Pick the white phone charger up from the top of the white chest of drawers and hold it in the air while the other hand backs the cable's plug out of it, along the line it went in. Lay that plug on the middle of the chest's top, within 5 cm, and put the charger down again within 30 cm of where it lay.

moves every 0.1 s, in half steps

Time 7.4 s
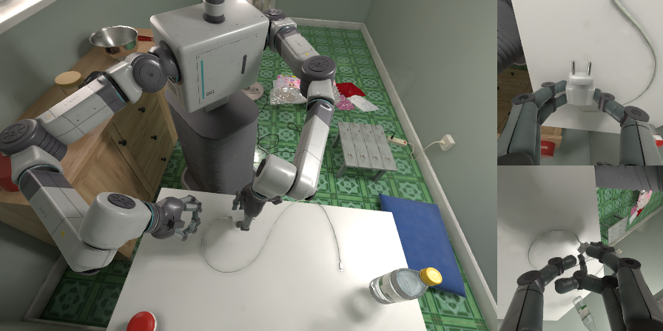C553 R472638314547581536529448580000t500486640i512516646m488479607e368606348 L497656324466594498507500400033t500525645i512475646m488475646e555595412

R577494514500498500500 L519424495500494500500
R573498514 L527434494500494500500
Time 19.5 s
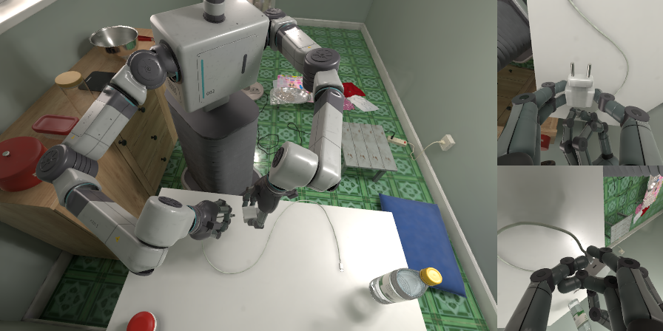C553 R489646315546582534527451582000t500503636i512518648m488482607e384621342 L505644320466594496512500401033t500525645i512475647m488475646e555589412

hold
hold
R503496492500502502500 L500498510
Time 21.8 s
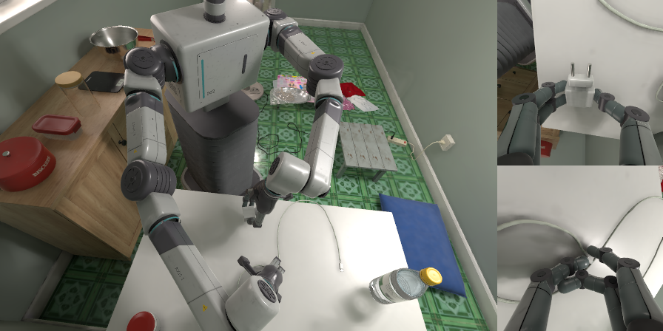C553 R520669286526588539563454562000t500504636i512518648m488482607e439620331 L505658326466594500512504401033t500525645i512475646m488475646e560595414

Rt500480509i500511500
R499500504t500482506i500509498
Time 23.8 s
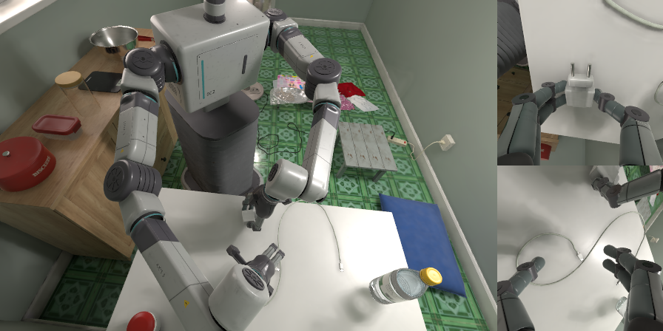C553 R514655288526588539564454561086t500440640i512543647m488542646e429618329 L505663326466594500512504401033t500525645i512475646m488475646e559598414

R449446530t500514505 L501510504
R453458525t500509503 L500510502
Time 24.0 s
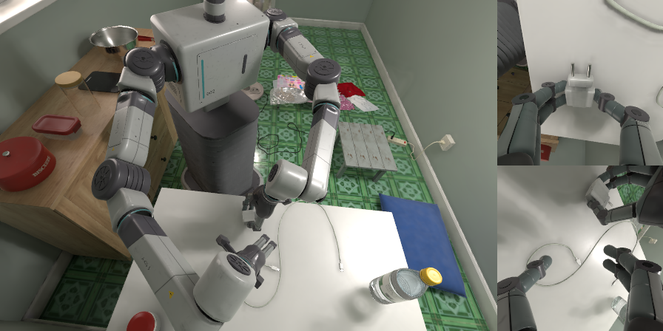C553 R507647292526588539564454561074t500451644i512543647m488543646e423618329 L505664326466594500512504401033t500525645i512475646m488475646e559598414

R464474521t500504501e466492499 L500506502
R473480516
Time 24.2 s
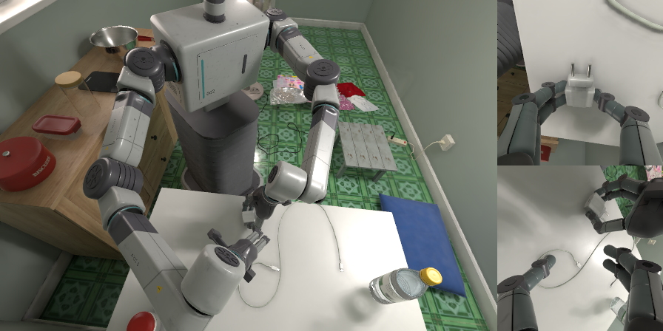C553 R503644294526588539564454561071t500455645i512543647m488543646e418617329 L505665326466594500512504401033t500525645i512475646m488475646e559599414

R486488510 L501498504
hold
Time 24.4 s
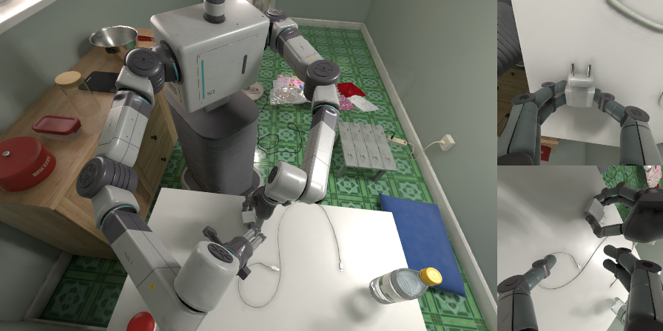C553 R502643295526588540564454561070t500455645i512543647m488543646e416617329 L505665326466594500512504401033t500525645i512475646m488475646e559599414

L501498504
hold
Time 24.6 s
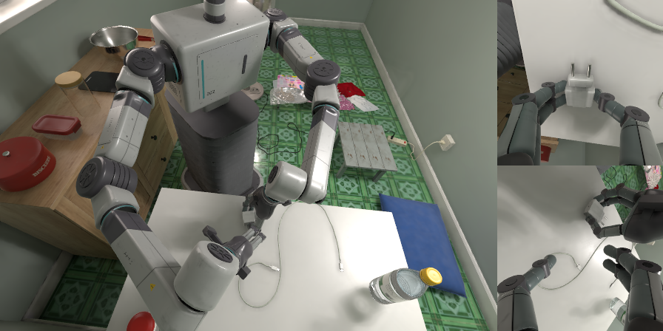C553 R502643295526588540564454561070t500455645i512543647m488543646e416617329 L505665326466594500512504401033t500525645i512475646m488475646e559599414

hold
hold
L499498504t500486496i500513496m500512497
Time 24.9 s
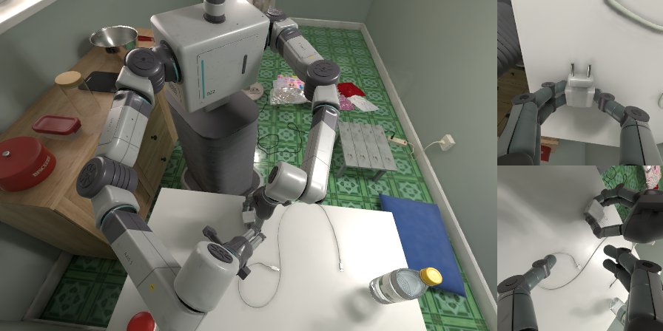C553 R502643295526588540564453561070t500455645i512543647m488543646e416617329 L505666326466594500512504401033t500525645i512475646m488475646e559599414

Lt500500501i500501500m500501500
Lt500501500i500499500m500499500
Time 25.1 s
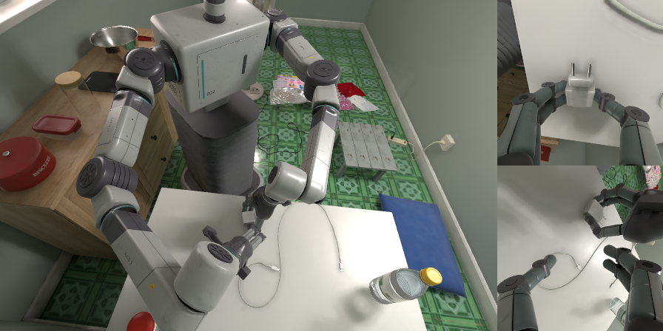C553 R502643295526588540564453561070t500455645i512543647m488543646e416617329 L505666326466594500512504401034t500526645i512475647m488475646e559599414

L501496504t500501499i500498500m500498500
L504490503t500501499i500498500m500498500
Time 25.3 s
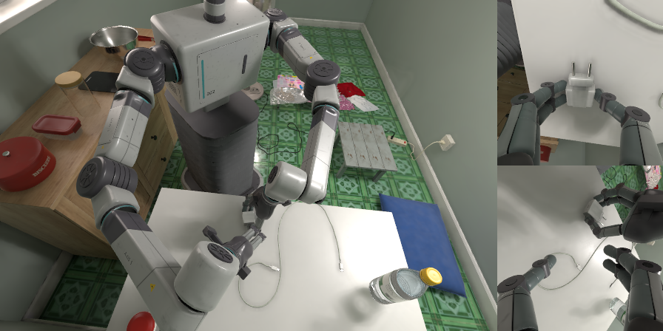C553 R502643295526588540564453561070t500455645i512543647m488543646e416617329 L505666326466594500512504401037t500528645i512473647m488473646e559599414

L506482503t500502500i500498500m500497500
L509466506t500509500i500492500m500492500
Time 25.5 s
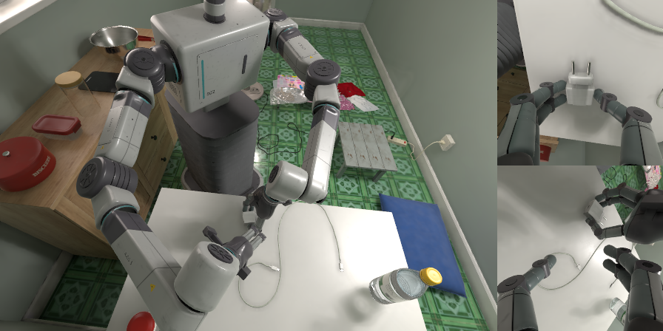C553 R502643295526588540564453561070t500455645i512543647m488543646e416617329 L505664326466594500512504401039t500528645i512472647m488472647e559598414

L513452510t500514500i500487500m500487500
L514438514t500514500i500486500m500487500
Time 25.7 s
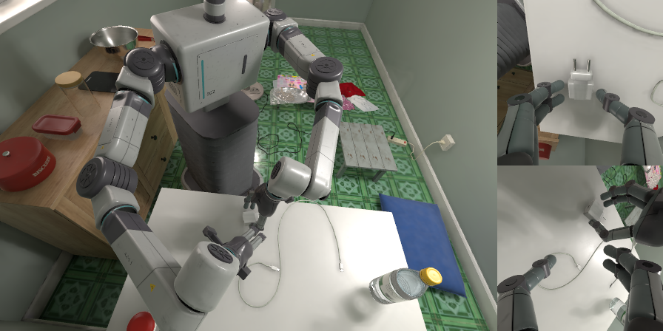C553 R502643295526588540564453561070t500455645i512543647m488543646e416617329 L507660326466594499512504401051t500535645i512467647m488467647e561596415

L511428518
L506428525m500495500
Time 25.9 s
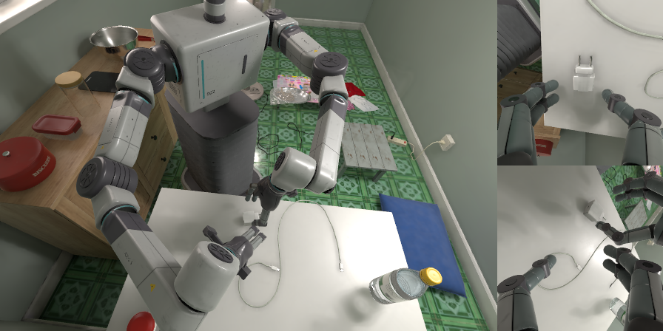C553 R502643295526588540564453561070t500455645i512543647m488543646e416617329 L508655328466594499512504401064t500541645i512460647m488460647e564592416

L499430532
L495440534e518462513
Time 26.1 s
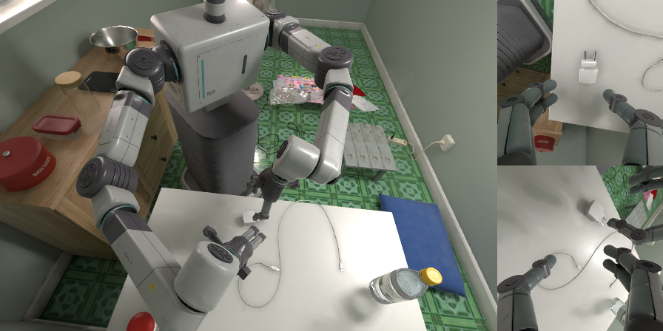C553 R502643295526588540564453561070t500455645i512543647m488543646e416617329 L508646331466594499512504401069t500544645i512457647m488458647e567589418

L491450533e513468510
L492464527e509484507
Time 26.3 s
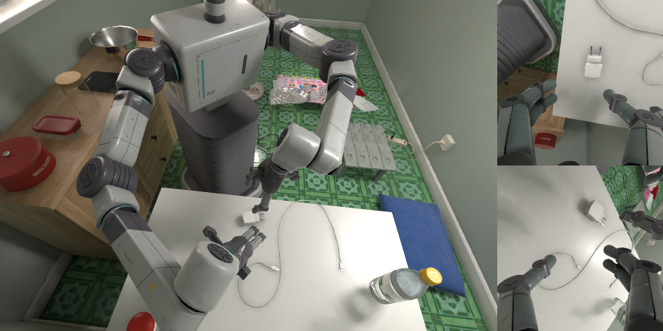C553 R502643295526588540564453561070t500455645i512543647m488543646e416616329 L507641334466594499512504401069t500544645i512457647m488457647e569584419

L493476519
L498488512
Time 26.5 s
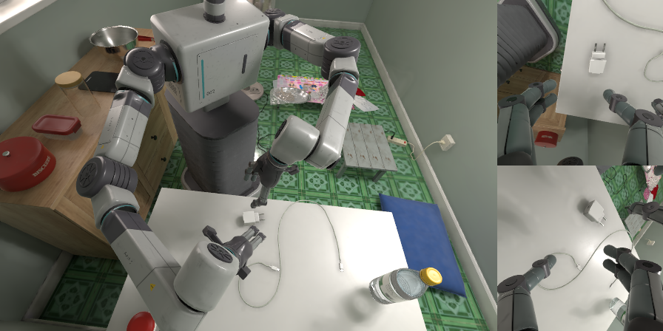C553 R502643295526588540564453561070t500455645i512543647m488543646e416617329 L506639336466594499512504401069t500544645i512457647m488457647e570584420

L499494506
hold
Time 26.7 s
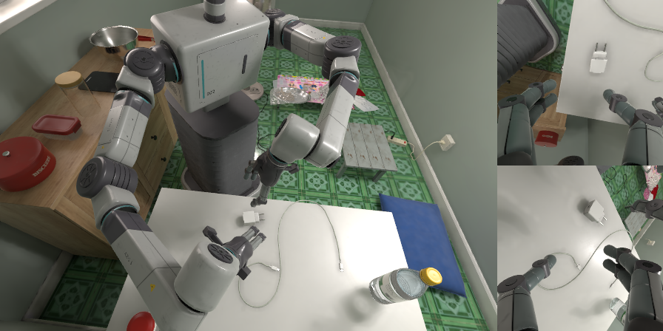C553 R502643295526588540564453561070t500455645i512543647m488543646e416617329 L506638336466594499512504401069t500544645i512457647m488457647e570583420

hold
hold
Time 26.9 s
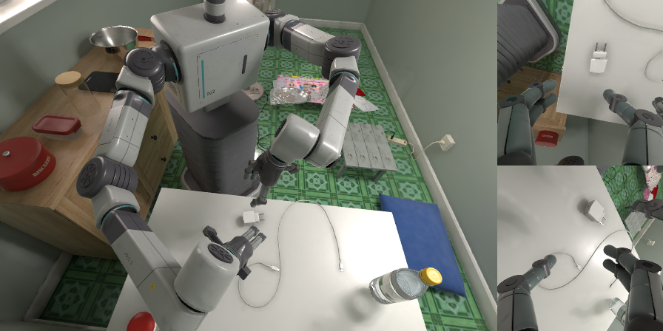C553 R502643295526588540564453561070t500455645i512543647m488543646e416616329 L506638336466594500512504401069t500544645i512457647m488457647e570583420

hold
hold
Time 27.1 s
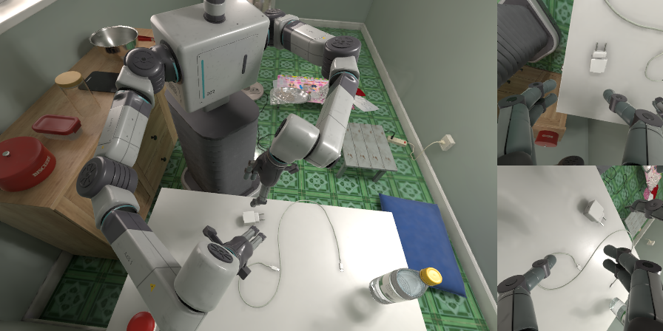C553 R502643295526588540564453561070t500455645i512543647m488543646e416616329 L506638336466594500512504401069t500544645i512457647m488457647e570583420

hold
hold
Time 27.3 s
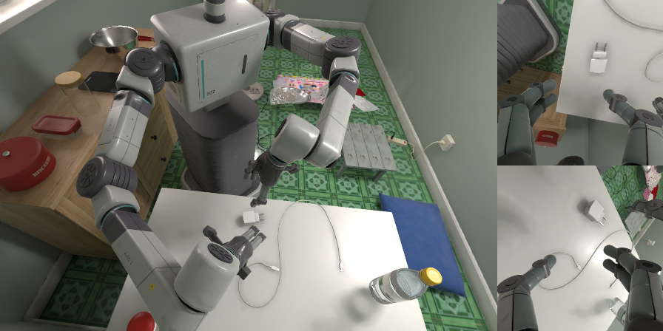C553 R502643295526588540564453561070t500455645i512543647m488543646e416616329 L506638336466594500512504401069t500544645i512457647m488457647e570583420

done
